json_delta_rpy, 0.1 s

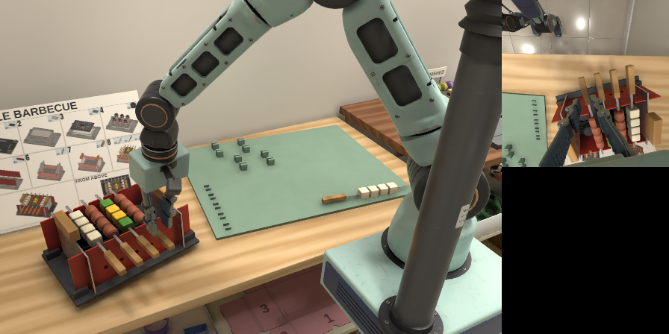R 364 387 994, 17 5 -98, -28 96 0, 23. Base. Camera -366 534 1575, 76 -37 -53, -43 -90 1

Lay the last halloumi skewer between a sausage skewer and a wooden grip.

{"arm": {"position": {"x": 2.4, "y": -19.5, "z": 0.7}, "rotation": {"roll": -1.1, "pitch": 1.0, "yaw": 2.3}, "grip": 0.21}}
